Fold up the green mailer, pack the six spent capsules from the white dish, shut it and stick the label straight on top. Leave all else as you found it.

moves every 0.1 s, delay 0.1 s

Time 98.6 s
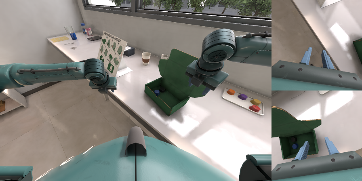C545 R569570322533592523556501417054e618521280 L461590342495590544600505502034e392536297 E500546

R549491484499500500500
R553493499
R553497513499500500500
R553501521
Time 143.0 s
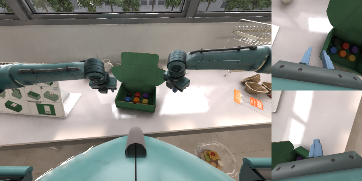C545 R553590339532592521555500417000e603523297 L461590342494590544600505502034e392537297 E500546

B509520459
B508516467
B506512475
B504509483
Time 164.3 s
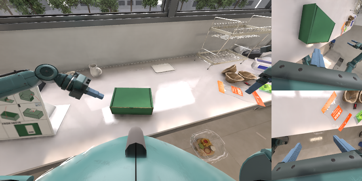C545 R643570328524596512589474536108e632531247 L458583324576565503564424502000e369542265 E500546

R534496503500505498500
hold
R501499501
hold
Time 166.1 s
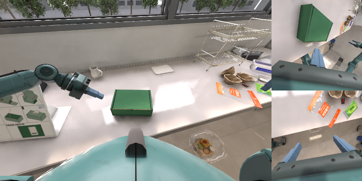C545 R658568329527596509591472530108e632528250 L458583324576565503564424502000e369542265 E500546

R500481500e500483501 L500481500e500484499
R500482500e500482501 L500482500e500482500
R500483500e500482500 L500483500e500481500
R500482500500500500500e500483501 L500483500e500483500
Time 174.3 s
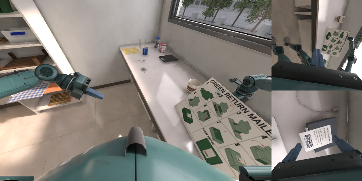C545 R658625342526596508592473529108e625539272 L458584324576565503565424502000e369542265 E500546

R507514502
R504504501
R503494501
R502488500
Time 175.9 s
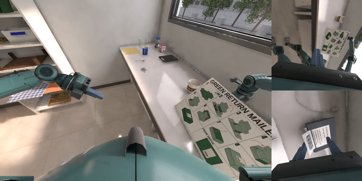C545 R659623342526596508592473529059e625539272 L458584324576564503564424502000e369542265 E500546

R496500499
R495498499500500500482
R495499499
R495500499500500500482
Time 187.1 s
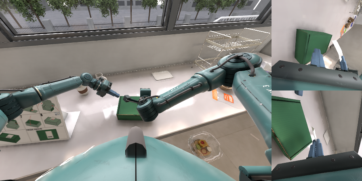C545 R507600339502558582501418558000e576537311 L471615353577564498564423499000e390559291 E500546

R483507500e481505503
hold
hold
hold
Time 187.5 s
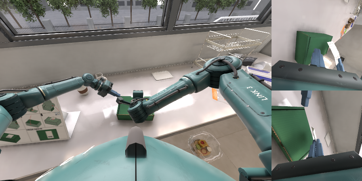C545 R501603339502557582501418557000e567541313 L471616354577564499564423499000e392560292 E500546

hold
hold
L499500501
hold
L500500501
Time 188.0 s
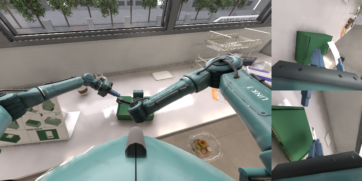C545 R501602339501557582501418557000e567540313 L471616354577564499564423499000e392560292 E500546

hold
hold
hold
R500508500
R500515501
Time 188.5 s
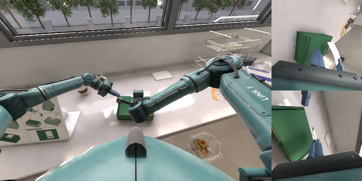C545 R501602339501557582501418557000e567540313 L471616354577564499564423499000e392560292 E500546

R500519501
R500518499
R500517494
R500516490
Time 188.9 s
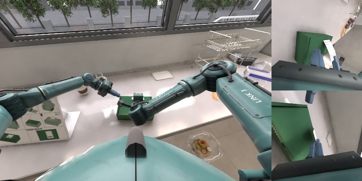C545 R501609339502557582501418557000e566545313 L471616354577564499564423499000e392560292 E500546

R499517488
R499517490e492512499 L503500499
R500518491e493511499 L520501493
R500518493e495510499 L539502486
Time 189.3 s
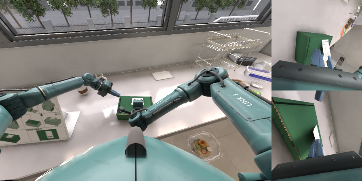C545 R501616335501557582501418557000e564550313 L471615354577564499564423499000e392560292 E500546

R501519495 L549502483
R501518497 L549502483e516499513
R500512498 L549503482e519498515
L545504483
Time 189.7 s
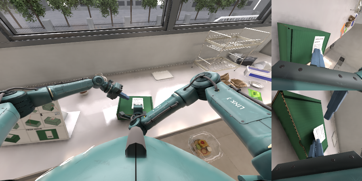C545 R501624333501557582501418557000e562555312 L489616348577564499564423499000e397560296 E500546

L528510487
R500501500 L509516493
R500502501 L500519496
R500503503 L499517499
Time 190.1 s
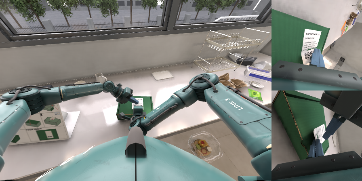C545 R501625333501557582501418557000e562555312 L502620342577564499564423499000e403562300 E500546

L500510500
L500504502
L500501508
L500501516
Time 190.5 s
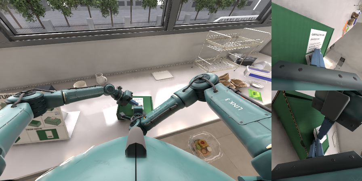C545 R501625333501557582501418557000e562556312 L502625342577564499564423499000e404565299 E500546

L501501521
L501501522
L501501522
R500503501499500500514 L500501521
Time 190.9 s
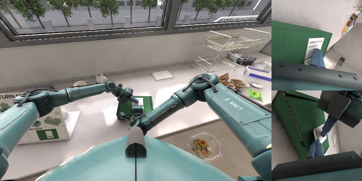C545 R501625334501557582501418557000e562556312 L502624349577564498564423499000e408566301 E500546

R500501500 L500501514e509498505
R500498500499500499527
R500495499
R500496497
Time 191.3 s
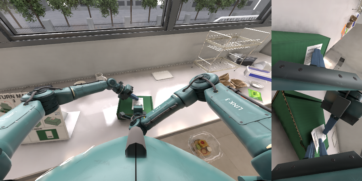C545 R501624334502556583501417556019e562555312 L502624354577564498564423499000e412566302 E500546

hold
R500500497
R500500492
R499499484 L500500500
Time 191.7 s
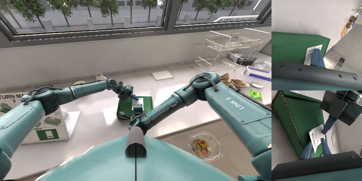C545 R501623333502557582501418557028e562555312 L502624354577564499564423499000e412566303 E500546

R499499480 L500493500
R502497480499500501500 L499485497
R515489480495500500500e513491501 L499487479
R530480481490500500500e532478501 L499495459
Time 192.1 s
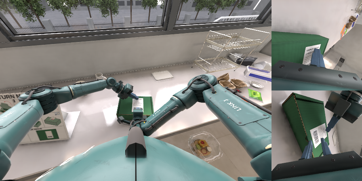C545 R501622325501558582501418558029e561557311 L502621354577564499564423499000e410564302 E500546

R540479488487500500500e549471497 L499500448
R546484495486501500500e559468491 L499500450
R548488501487501500500 L499503469499501500500
R549489503487500501500 L500508489
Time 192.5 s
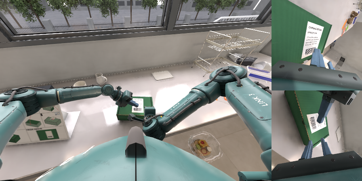C545 R517615320501571571501429571029e579546310 L502620335577564499564423499000e399561298 E500546

R549490504487500501500 L500513499
R545490503488500500500 L501514500
R527494501492500500500 L500510500
L500502500
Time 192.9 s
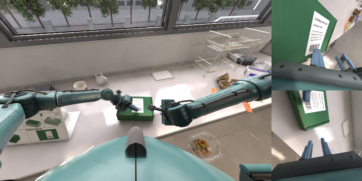C545 R537611322501582557501443582029e605534296 L501625332577564498564423499000e399563297 E500546

R501501501 L499491500
R500500501 L496480500500500500540
L481474501e482482494
L464476501
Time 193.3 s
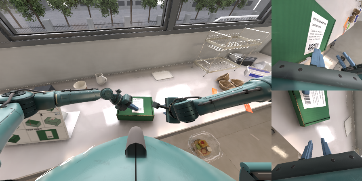C545 R539610322501584554501446584029e608533293 L501621332577564498564423499003e398561296 E500546

L453478501
L452480500
L452481499
L453483498e474487472
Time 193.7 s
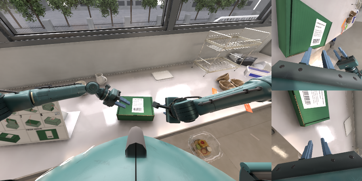C545 R539610322501584554501446584029e608533294 L483611333577564499564423499039e385555288 E500546

L451483498e477485473
L454484498
L472490498
hold
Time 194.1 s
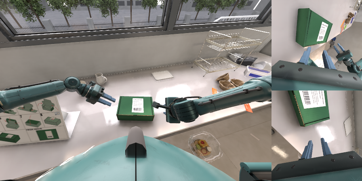C545 R539610322501584554501446584029e608533294 L463604332577564499564423499040e375550276 E500546

hold
hold
hold
hold
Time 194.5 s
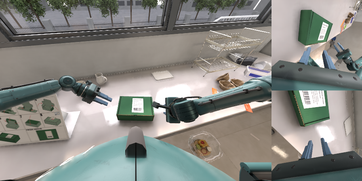C545 R539610322501584554501446584029e608533294 L461603331577564498564423499040e374549274 E500546

hold
hold
hold
hold
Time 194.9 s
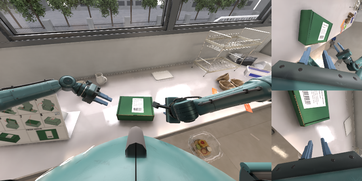C545 R539610322501584554501446584029e608533294 L461603331577564498564423499040e374549275 E500546

hold
hold
hold
hold
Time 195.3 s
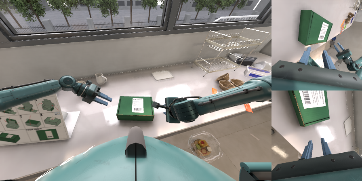C545 R539610322501584554501446584029e608533294 L461603331577564498564423499040e374549275 E500546

done
